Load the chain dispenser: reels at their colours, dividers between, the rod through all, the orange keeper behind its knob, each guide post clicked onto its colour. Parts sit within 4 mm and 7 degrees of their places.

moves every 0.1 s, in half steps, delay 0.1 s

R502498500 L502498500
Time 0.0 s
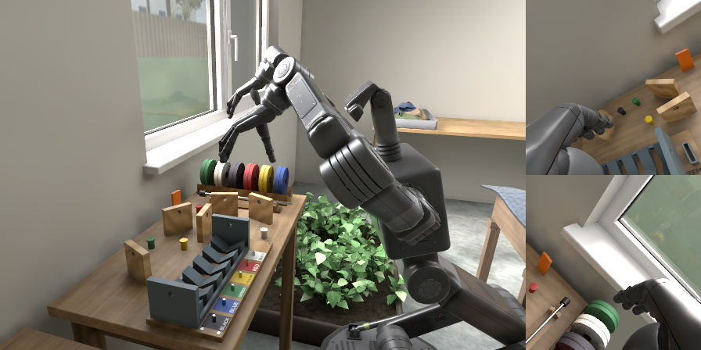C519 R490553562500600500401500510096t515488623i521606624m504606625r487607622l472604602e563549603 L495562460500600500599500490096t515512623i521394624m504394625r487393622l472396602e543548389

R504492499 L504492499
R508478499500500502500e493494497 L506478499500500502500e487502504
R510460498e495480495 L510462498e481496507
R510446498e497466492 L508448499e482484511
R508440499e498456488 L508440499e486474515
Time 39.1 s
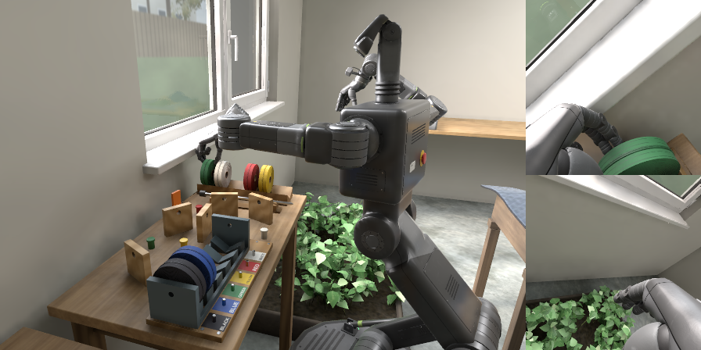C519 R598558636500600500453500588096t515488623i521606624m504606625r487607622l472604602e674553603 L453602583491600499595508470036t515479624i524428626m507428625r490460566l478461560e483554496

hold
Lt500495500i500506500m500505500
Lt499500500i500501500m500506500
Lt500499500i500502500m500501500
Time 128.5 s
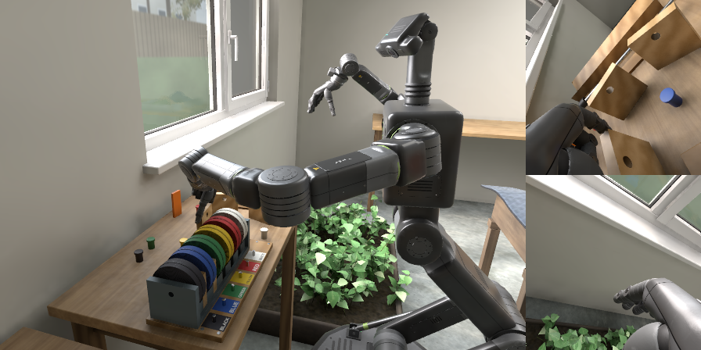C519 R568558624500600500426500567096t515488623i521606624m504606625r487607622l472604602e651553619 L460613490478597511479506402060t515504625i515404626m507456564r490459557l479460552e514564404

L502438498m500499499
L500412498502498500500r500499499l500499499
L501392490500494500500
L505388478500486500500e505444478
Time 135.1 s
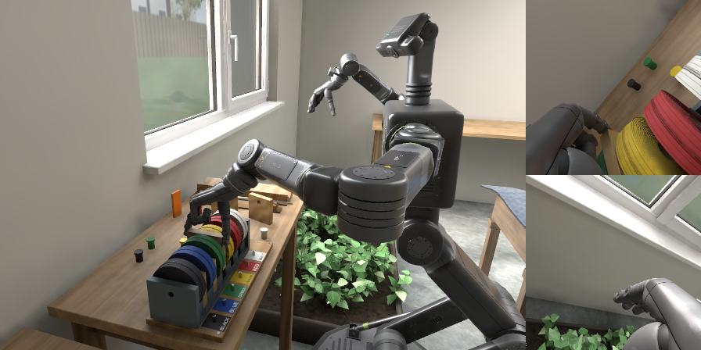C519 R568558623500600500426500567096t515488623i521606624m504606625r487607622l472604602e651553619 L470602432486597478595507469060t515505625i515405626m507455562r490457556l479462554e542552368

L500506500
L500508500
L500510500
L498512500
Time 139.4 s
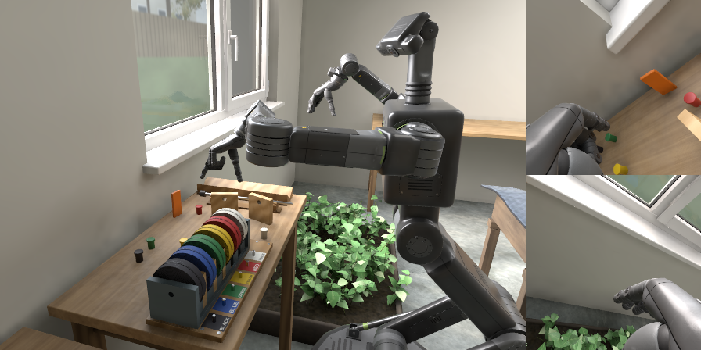C519 R568559624500600500426500567096t515488623i521606624m504606625r487607622l472604602e651552619 L472591506492597476600506494072t515512623i515395624m507457574r490459565l479461559e506546437

L503554581502492502500
L501566549
L501564522
L501542506
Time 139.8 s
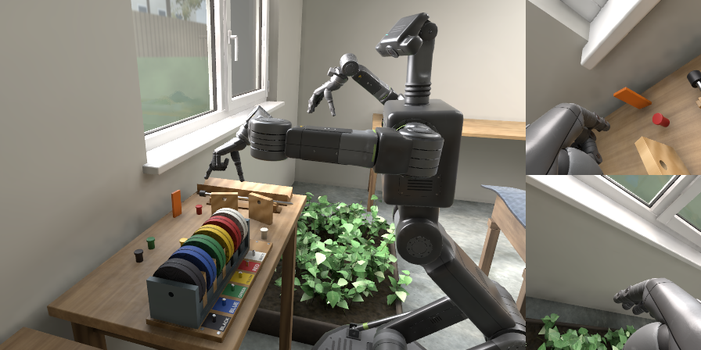C519 R568559624500600500426500567096t515488623i521606624m504606625r487607622l472604602e651553619 L473601523493597475600507500072t515512623i515395624m507457574r490459565l479461559e508552456

hold
hold
L500498498500500500500
hold
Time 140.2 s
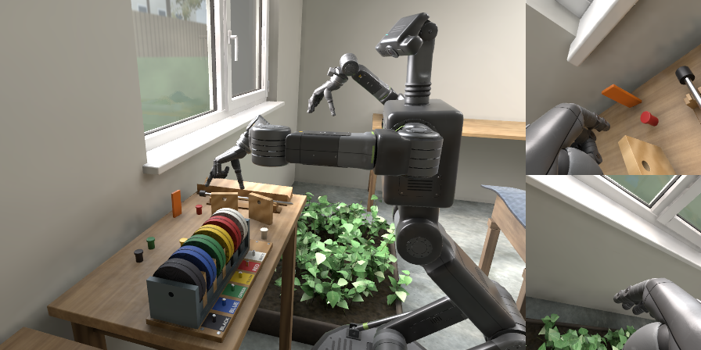C519 R568558624500600500426500567096t515488623i521606624m504606625r487607622l472604602e651553619 L473605524493597476600507500072t515512623i515395624m507457574r490459565l479461559e509553456

hold
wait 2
L503496494
hold
hold
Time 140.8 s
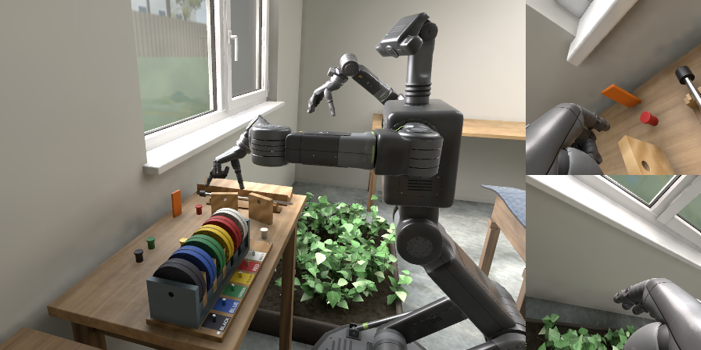C519 R568558624500600500426500567096t515488623i521606624m504606625r487607622l472604602e651553619 L473605524493597475600507500072t515512623i515395624m507457574r490459565l479461559e509553456

hold
L500518498
L500536498
L500546498e501520506
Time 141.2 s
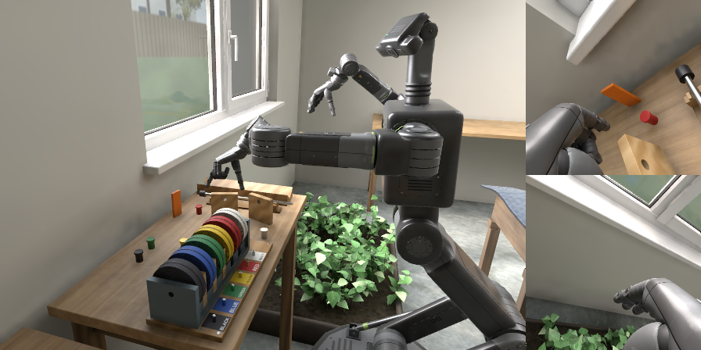C519 R568558624500600500426500567096t515488623i521606624m504606625r487607622l472604602e651553619 L473607524493597475600507500072t515512623i515395624m507457574r490459565l479461559e509554456

L500538498e501514506
L502524498
hold
hold
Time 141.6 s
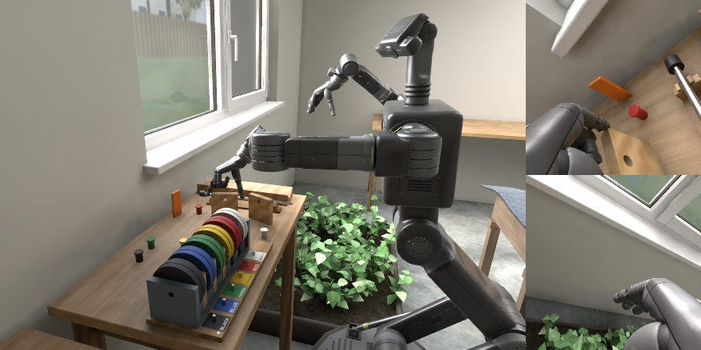C519 R568558624500600500426500567096t515488623i521606624m504606625r487607622l472604602e651553619 L473614524493597475600507500072t515512623i515395624m507457574r490459565l479461559e509557456

hold
Lt500496501i500505501
L500498498500498500500
Lt500494501i500499500
Lt500495501i500499500
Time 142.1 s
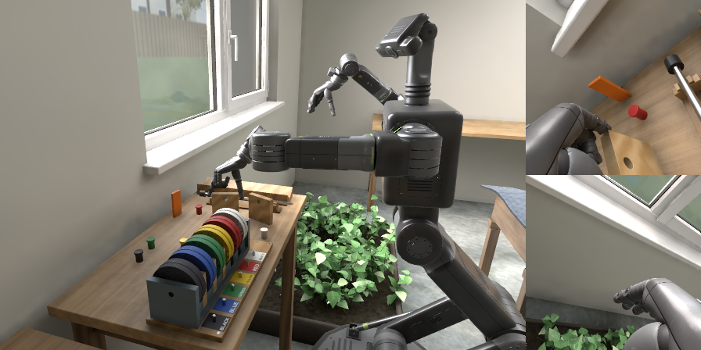C519 R568558624500600500426500567096t515488623i521606624m504606625r487607622l472604602e651553619 L473614524493597475600507500066t515510624i515401626m507457574r490459565l479461559e509557457

Lt500490502i500505501m500500498r500500499l500500499
Li500509502m500500497r500500497l500500498
Lt500491502i500511502m500500497l500500497
Lt500489501i500512502m500500497r500500497
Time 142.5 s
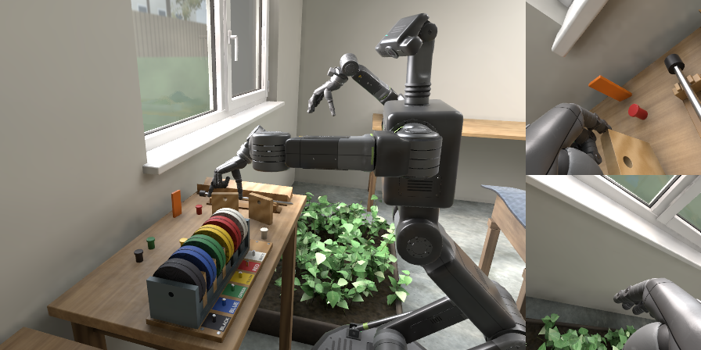C519 R568558624500600500426500567096t515488623i521606624m504606625r487607622l472604602e651553619 L473614524493597475600507500062t515505625i515401626m507456572r490459563l479461558e509557457

Lt500488502i500512502m500500497r500500497l501499498
Lt500486502i500512502m500500497l501499498
Lt500485502i500513502m500500497r500499497l501499498
Lt501484502i501515502m500500497l500500498
L500496498t501483502i500516502l500499498
L500492498t501482502i500517502m500499499r500499499
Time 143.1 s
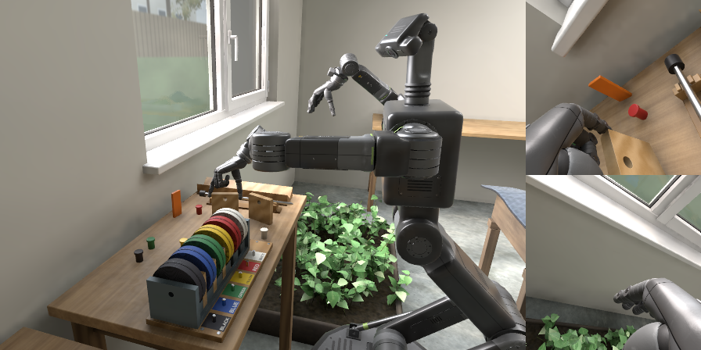C519 R568558624500600500426500567096t515488623i521606624m504606625r487607622l472604602e651553619 L473614524494597475600507500060t515505625i515403626m507456566r490459559l479460553e509557457

L500484498t501480502i500518502m500499499
L501472496t501479502i501519502
L501450494t501478502i501521502
L502428488500502500500t501476502i501522502r500500499l500500499
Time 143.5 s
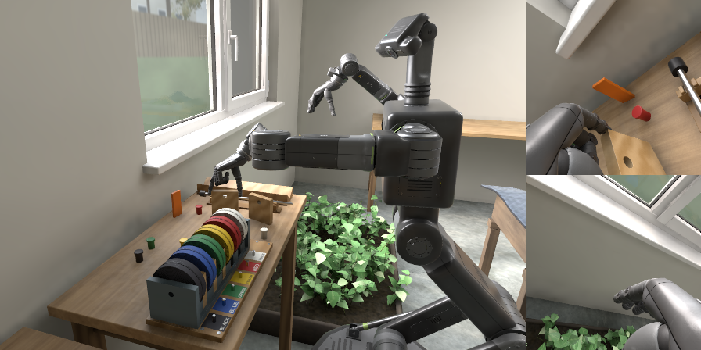C519 R568559624500600500426500567096t515488623i521606624m504606625r487607622l472604602e651553619 L473610524494597475600507500060t515505625i515404626m507455565r490458558l479459553e509556457

L502410470500504500500
L503404450500506500500t501474501i501524502m500500499r500499499e491446446
L502412426500508500500t501472501i501526502e491448420
L503428407500510500500e493460402
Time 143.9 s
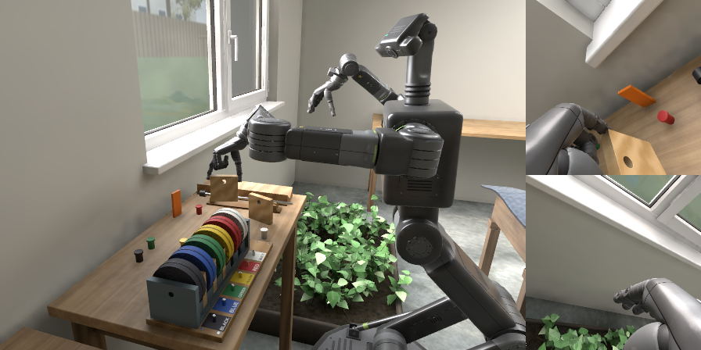C519 R568558624500600500426500567096t515488623i521606624m504606625r487607622l472604602e651553619 L473594517493597476600507497060t515504625i515403626m507455564r490457557l478459552e507548450

L504444394500512498500e499470391
L505454390500512498500t500473501m500500499r499500499l500499499
L505458388500512500500
L503462387500512500500
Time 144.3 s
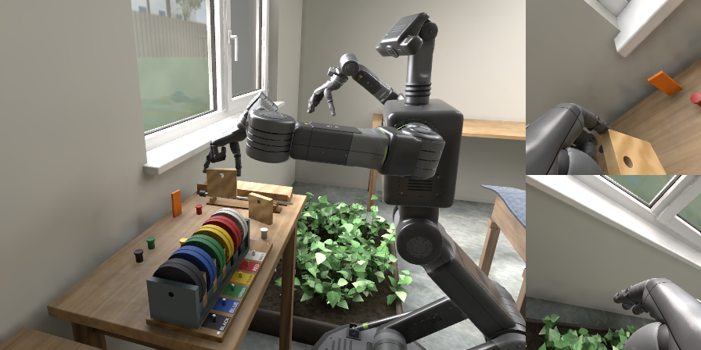C519 R568558624500600500426500567096t515488623i521606624m504606625r487607622l472604602e651552619 L473584498491597477599507490060t515504625i515403626m507455564r490457556l478458551e507542429

L503458387500512500500
L503460389500514500500e540488384
L503460387498514500500
L503460387500512500500
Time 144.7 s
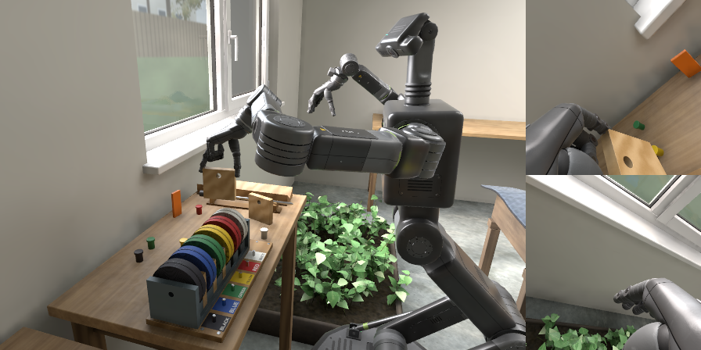C519 R568559624500600500426501567096t515488623i521606624m504606625r487607622l472604602e651553619 L474575473488597478598507480060t515504625i515403626m507455563r489457556l478458551e515540401

L503460387500512498500
L503466389500512498500
L502488395500512500500
L503512407500510500500
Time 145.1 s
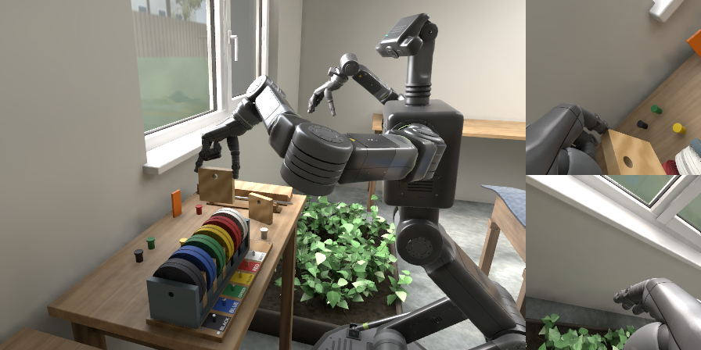C519 R568558624500600500426500567096t515488623i521606624m504606625r487607622l472604602e651553619 L474569455487597479596507473060t515504625i515403626m507455563r489457556l478458551e524541386

L502534440
L500540472
L499530494498502500500
hold
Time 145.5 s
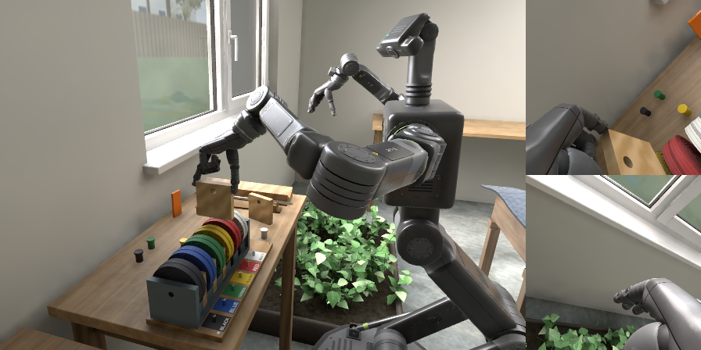C519 R568558623500600500426500567096t515488623i521606624m504606625r487607622l472604602e651553619 L475576444486597479595507469060t515504625i515403626m507455563r489457556l478458551e534546375

hold
hold
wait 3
L498500502
hold
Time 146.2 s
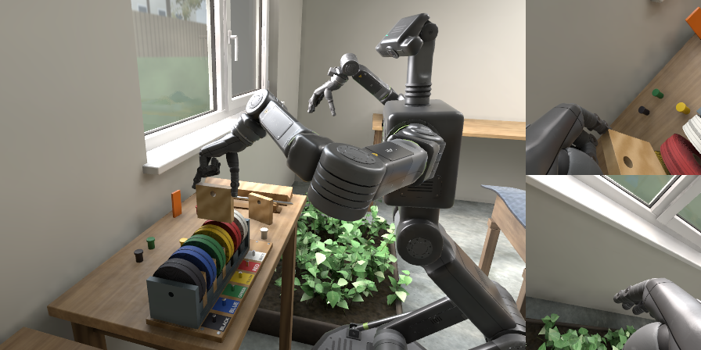C519 R568558623500600500426500567096t515488623i521606624m504606625r487607622l472604602e651553619 L475576444486597479595507468060t515504625i515403626m507455563r489457556l478458551e534546375

hold
hold
Lt501473501l501502502
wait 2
Ll502502501
Ll502502501
Ll502502502
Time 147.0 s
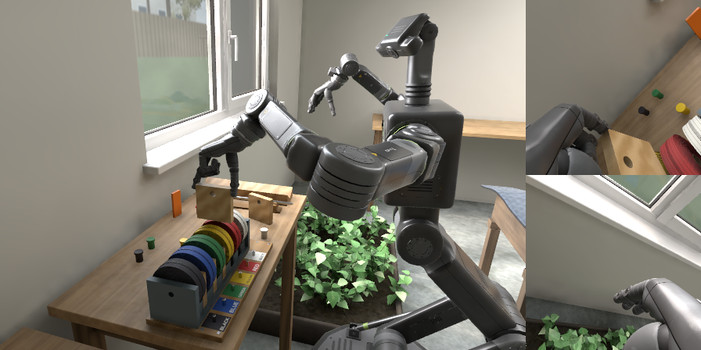C519 R568558623500600500426500567096t515488623i521606624m504606625r487607622l472604602e651553619 L475577445486597479595507468060t515504625i515403626m507455563r489457557l480462554e533546375

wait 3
L498508498
L498520500498498502500e500498500
L498538500
L498548500
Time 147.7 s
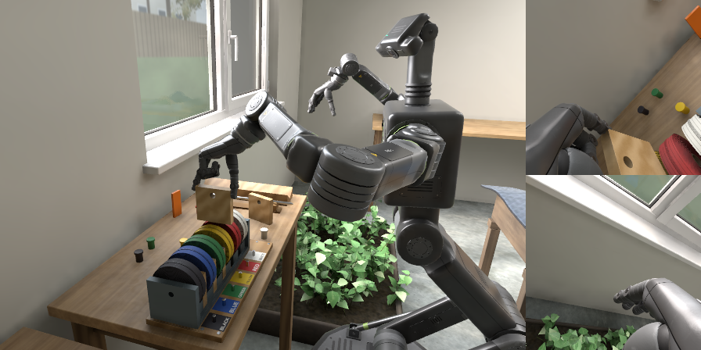C519 R568558623500600500426500567096t515488623i521606624m504606625r487607622l472604602e651553619 L474579445486597478595507469060t515504625i515403626m507455563r489457557l480462554e534546375

L498560498
L498562498
L500562498
L500556500
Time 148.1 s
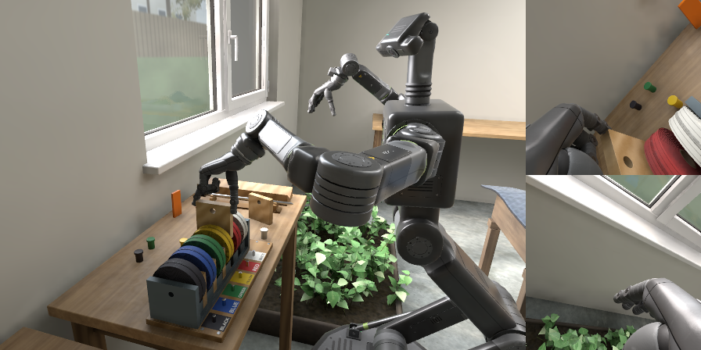C519 R568558623500600500426500567096t515488623i521606624m504606625r487607622l472604602e651553619 L474589445486596477595507469060t515504625i515403626m507455563r489457557l480462554e534549374

L500548500
L500538500
L500522500
L500508498
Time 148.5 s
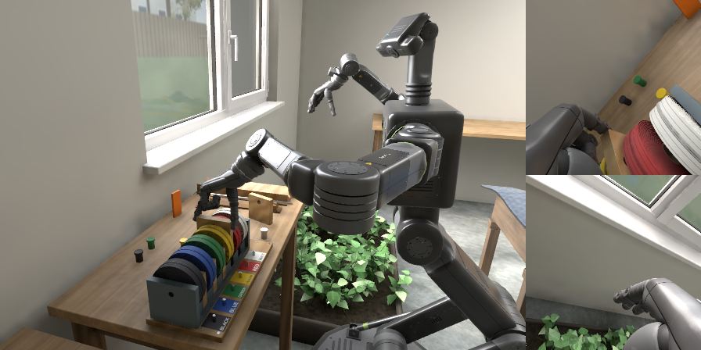C519 R568558623500600500426500567096t515488623i521606624m504606625r487607622l472604602e651553619 L474599445486596477595507469060t515504625i515403626m507455563r489457557l480462554e534552374

hold
hold
hold
L500500500
L500504500
